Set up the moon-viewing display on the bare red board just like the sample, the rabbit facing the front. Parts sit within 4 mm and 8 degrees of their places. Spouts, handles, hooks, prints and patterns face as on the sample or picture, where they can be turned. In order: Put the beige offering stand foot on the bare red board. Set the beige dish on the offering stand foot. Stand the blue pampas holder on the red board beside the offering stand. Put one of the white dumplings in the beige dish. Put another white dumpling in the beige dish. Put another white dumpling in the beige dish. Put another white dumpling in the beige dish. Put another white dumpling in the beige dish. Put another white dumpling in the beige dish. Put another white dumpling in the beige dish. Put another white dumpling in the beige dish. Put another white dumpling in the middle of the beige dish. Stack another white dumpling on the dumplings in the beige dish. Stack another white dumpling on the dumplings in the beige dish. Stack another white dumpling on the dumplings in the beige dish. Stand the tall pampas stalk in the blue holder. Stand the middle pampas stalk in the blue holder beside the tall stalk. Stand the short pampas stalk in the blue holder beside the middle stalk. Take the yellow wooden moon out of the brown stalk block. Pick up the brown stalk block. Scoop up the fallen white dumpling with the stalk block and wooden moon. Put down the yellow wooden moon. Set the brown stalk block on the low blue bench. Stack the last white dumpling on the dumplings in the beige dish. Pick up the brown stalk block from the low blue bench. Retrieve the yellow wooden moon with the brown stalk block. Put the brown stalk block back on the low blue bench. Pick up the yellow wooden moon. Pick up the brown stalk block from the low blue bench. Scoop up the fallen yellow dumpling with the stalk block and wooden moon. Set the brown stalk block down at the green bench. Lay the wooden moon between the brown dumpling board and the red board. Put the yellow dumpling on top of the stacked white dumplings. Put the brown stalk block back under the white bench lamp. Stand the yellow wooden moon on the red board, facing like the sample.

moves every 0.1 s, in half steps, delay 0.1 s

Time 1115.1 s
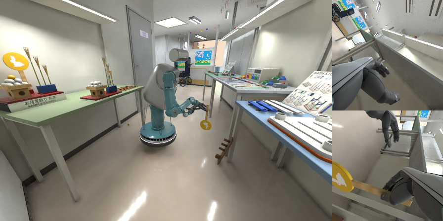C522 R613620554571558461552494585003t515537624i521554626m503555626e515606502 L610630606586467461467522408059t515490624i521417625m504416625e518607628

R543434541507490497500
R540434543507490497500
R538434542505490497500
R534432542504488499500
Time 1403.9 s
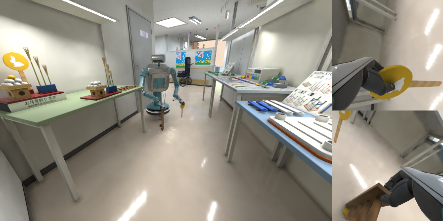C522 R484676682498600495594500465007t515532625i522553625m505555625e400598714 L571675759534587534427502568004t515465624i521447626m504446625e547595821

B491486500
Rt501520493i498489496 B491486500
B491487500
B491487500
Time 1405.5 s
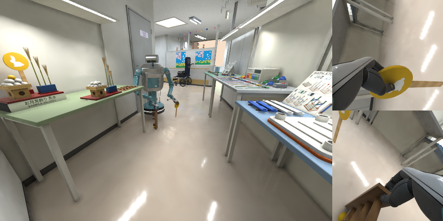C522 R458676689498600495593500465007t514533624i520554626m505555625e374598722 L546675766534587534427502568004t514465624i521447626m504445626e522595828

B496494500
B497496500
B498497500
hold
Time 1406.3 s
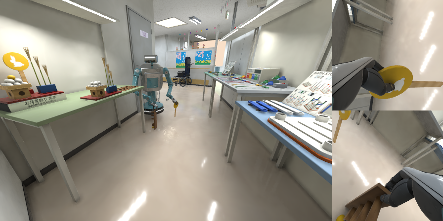C522 R455676690498600495594500465007t514533624i520554626m505555625e371598723 L542675767534587534427502568004t514465624i521447626m504445626e519595829

hold
hold
R491498504500498500500
R480498508500494498500
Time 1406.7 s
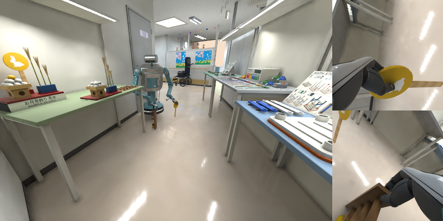C522 R455676690498600495594500465007t514533624i520554626m505555625e371598723 L542675767534587534427502568004t514465624i521447626m504445626e519595829

R471498511502494498500
R472498509502494498500m499495498
R478498508
R485498505500498498500
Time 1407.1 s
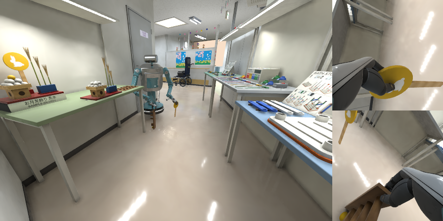C522 R450676692500600495595499468007t514533624i520554626m505555625e366597722 L542675767534587534427502568004t514465624i521447626m504445626e519595829

R489498504 Lt501485495m501506497
R489498502
R483498503
R478498506
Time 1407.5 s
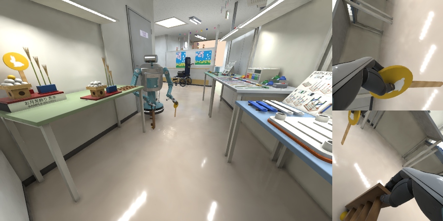C522 R447676693501600496595498469007t514533624i520554626m504555625e363596722 L542675767534587534427502568004t515465624i521447626m504445626e519595829

R476498507
R476498507
R475498505
R475498505
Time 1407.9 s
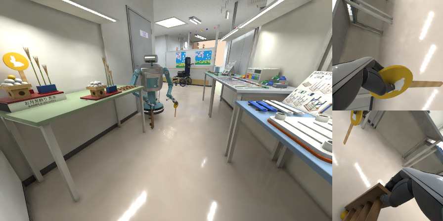C522 R442675695501600496595498469007t514533624i520554626m504555625e358595724 L542675767534587534427502568004t515465624i521447626m505445625e519595829

R475498505
R476498507
R476500507
R476500507
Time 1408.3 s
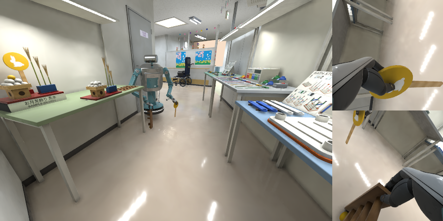C522 R437675696501600496595498469007t514533624i520554626m504555625e353594725 L542675767534587534427502568004t515465624i521447626m505445625e519595829

R475498505
R474498507
R476498507
R476498507
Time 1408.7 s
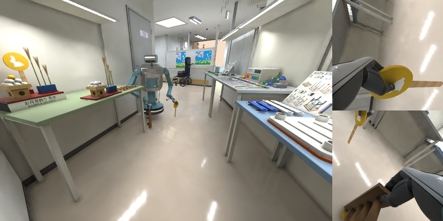C522 R432675697501600496595498469007t514533624i520554626m504555625e349592726 L542675767534587534427502568004t515465624i521447626m505445625e519595829

R476498505
R476500507
R476498507
R474498507
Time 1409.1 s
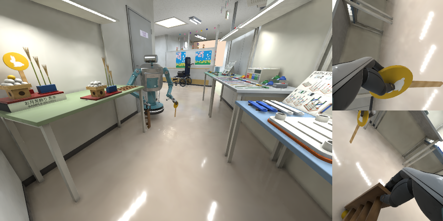C522 R427676699501600496595498469007t514533624i520554626m504555625e345590727 L542675767534587534427502568004t515465624i521447626m505445625e519595829

R475498505
R475498505
R476498507t502518494
R476500507
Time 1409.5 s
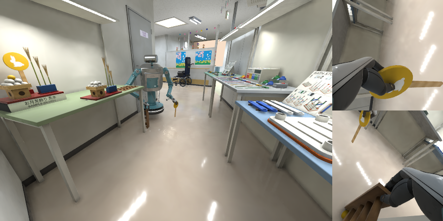C522 R421675700501600496595498469007t514533624i520554626m504555625e341588728 L542675767534587534427502568004t515465624i521447626m505445625e519595829

R476500507
R476498505
R476498505
R478498506
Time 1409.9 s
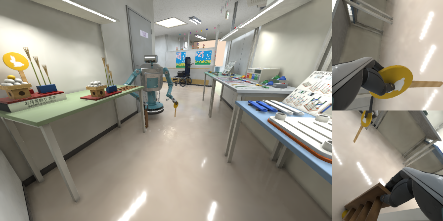C522 R416676701501600496595498469007t514533624i520554626m504555625e337586730 L542675767534587534427502568004t515465624i521447626m505445625e519595829

R483498505
R489498502
R493498503
R493498503 Lt502485495
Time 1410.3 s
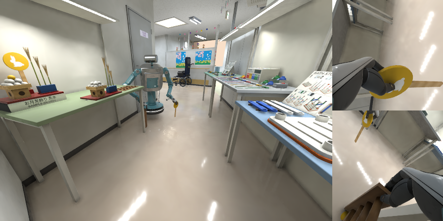C522 R413675702501600496595498469007t514533624i520554626m504555625e335584730 L542675767534587534427502568004t515465624i521447626m505445625e519595829

R494498501
R494500501
R494500501
R496498501
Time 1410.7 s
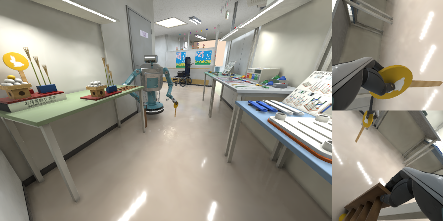C522 R411676703501600496595498469007t514533624i520554626m504555625e334584730 L542675767534587534427502568004t515465624i521447626m505446625e519595829

hold
hold
hold
hold
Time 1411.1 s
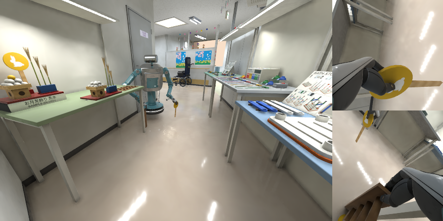C522 R411676703501600496595498469007t514533624i520554626m504555625e334584731 L542675767534587534427502568004t515465624i521447626m505446625e519595829

hold
R504490499t502526489i500482492m501492496
R509480498t503532486i499479490m501490495
R513474496t504533485i500477489m501489495
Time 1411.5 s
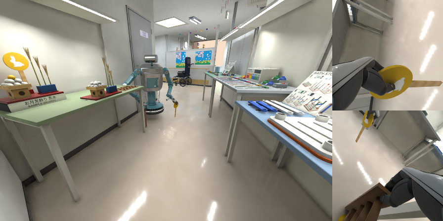C522 R411675703501600496595498469007t513533624i519554626m504555625e334584730 L542675767534587534427502568004t515465624i521447626m505446625e519595829

R515472497
R515470497i498479490
R515470497
R512474492500508502500
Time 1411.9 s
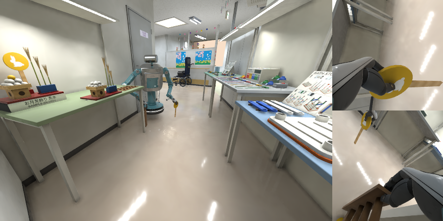C522 R414669702501600496595498469006t513533624i521552626m505556626e333583730 L542675767534587534427502568004t515465624i521447626m505446625e519595829

R508476491500516502500
R504482491502526500500
R500486488502534500500
R496490487500538500500
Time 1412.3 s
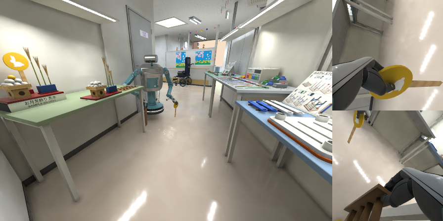C522 R416665700500600496591499459006t512533624i520553626m505556626e333584733 L542675767534587534427502568004t515465624i521447626m505446625e519595829

R494494489500538502500
R494496489500538502500
R494496489500538502500t506533485i499479489m500488494
R494494489502538500500e519522536
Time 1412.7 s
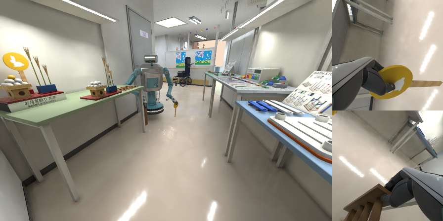C522 R415664698498600497576500435006t512533624i520553626m505556626e335589743 L542675767534587534427502568004t515465624i521447626m505446625e519595829

R494494489502540500500e522522533
R495496487500540502500e526524532
R494496489500538502500e530524533
R494494489500538502500
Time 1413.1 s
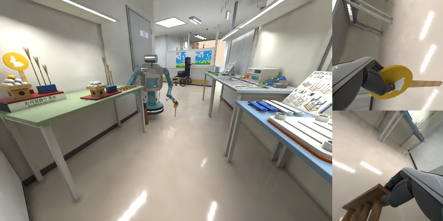C522 R413663695497600499555500416006t512533624i521552625m504555626e340594750 L542675767534587534427502568004t515465624i521447626m505446625e519595829

R494494489502538500500
R494496489502538500500t507533485
R494496489502538502500
R494496489502538502500
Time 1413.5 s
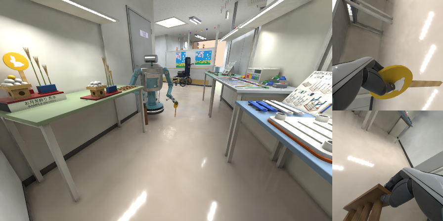C522 R412662693497600501529502404006t513533624i521553625m504555626e347599757 L542675767534587534427502568004t515465624i521447626m505446625e519595829

R494496489502538500500
R493498493502538500500
R495498495502538500500
R495496495504538501500
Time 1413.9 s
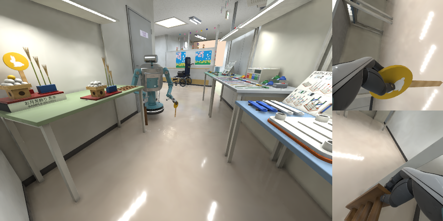C522 R410662691497600503501503400006t513533624i521553625m504555626e356603761 L542675767534587534427502568004t515465624i521447626m505446625e519595829

R495496495504538499500e540510504
R495498497506538499500
R494498501506538499500e528508491
R495498505509538498500e517506485
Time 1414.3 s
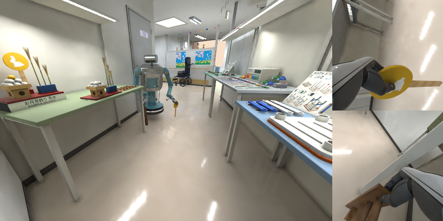C522 R409662690499600507473506404006t513533624i521553625m504555625e365605763 L542675767534587534427502568004t515465624i521447626m505446625e519595829

R494500509511536496500e510502482
R497502516513534495500e507502483
R496504522514534493500e503500486
R497504526516534491500e500500492
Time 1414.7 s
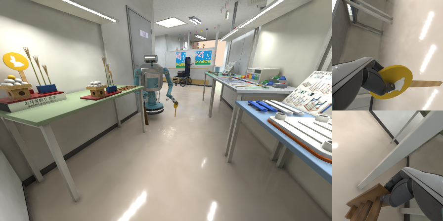C522 R408662692504599514449514415006t514533624i521553625m504555625e368606760 L542675767534587534427502568004t515465624i521447626m505446625e519595829

R496504530518532489500e502500500
R495506534517532487500e495500503
R495508534515534485500e492500509
R493510533513534484500e491498515
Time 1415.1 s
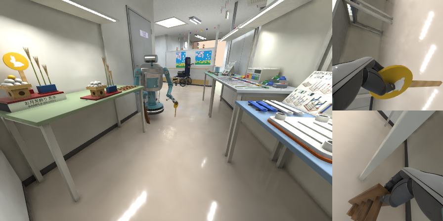C522 R408663699516596523432528432006t514532624i521552625m504554625e367606759 L542675767534587534427502568004t515465624i521447626m505446625e519595829

R495514534513532484500e485496515
R493514535512532482500e485494522
R493514533512532482500e492496531
R495514536512532482500e484494527
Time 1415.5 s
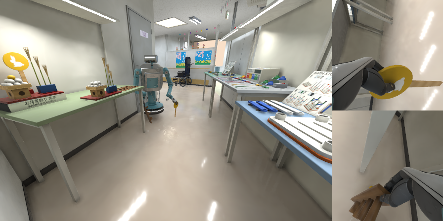C522 R407666706533591525422541454006t514532625i521552625m504554625e365605763 L542675767534587534427502568004t515465624i521447626m505446625e519595829

R495516536512532482500e480492527
R493516535508532479500e487490536
R495518536506532479500e491490545
R494520538504534478500e480486541
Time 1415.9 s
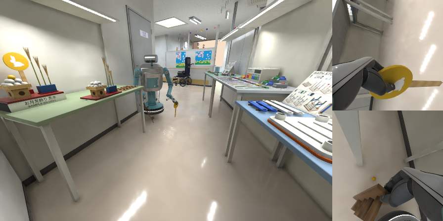C522 R407669714551583522420555476006t514532625i521552625m504553625e362604770 L542675767534587534427502568004t515465624i521447626m505446625e519595829

R494522538504534480500t506535484i499480490m500491496e476484540
R494524538502532480500e485482546
R494524538502532478500e492482549
R496522538502532478500e487480542
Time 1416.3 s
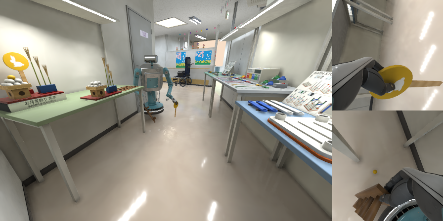C522 R406674721566575509425566497006t515532625i520552625m504553625e359601779 L542675767534587534427502568004t515465624i521447626m505446625e519595829

R497520534502530482500e480480531
R497516526501522486500t504535484m501493497e484484521
R496510518500514490500e493490517 Lt500485495i500509497
hold
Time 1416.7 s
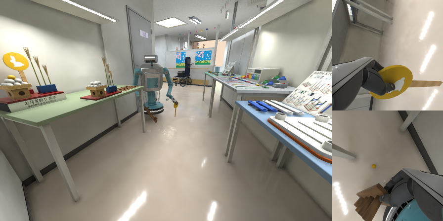C522 R406678728575566495435575512006t515531625i520552625m504553624e356597786 L542675767534587534427502568004t515465624i521447626m505446625e519595829

hold
hold
hold
hold
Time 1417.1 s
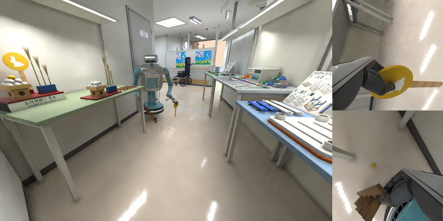C522 R406679728576565493437576514006t515531625i520552625m504553625e356596787 L542675767534587534427502568004t515465624i522447626m505445625e519595829

R502498500
hold
R502498500
R502498500499500496500t503535484
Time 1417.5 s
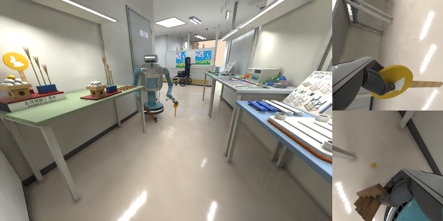C522 R406679728576565493437576514006t515532625i520552625m504553625e356597787 L542675767534587534427502568004t515465624i522447626m505445625e519595829

hold
hold
B500501495
B501504487
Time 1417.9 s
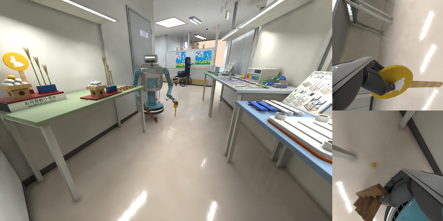C522 R407679728577564493437577514006t515532625i520552625m504553625e356596787 L542675767534587534427502568004t515465624i522447626m505445625e519595829

B503507478
B504510469
B505513461
B505515453
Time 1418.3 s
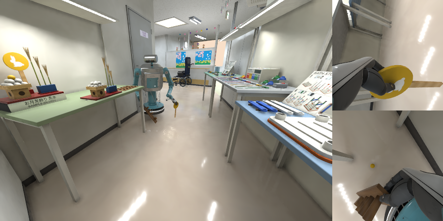C522 R404679730576564488438577518006t515532625i520552625m504553625e357596791 L542675760536587532431502573004t515465624i522447626m505445625e522595823

Lt501485495 B506517446
B507519439
Rt502535484m500493497 B508521434
B509522429
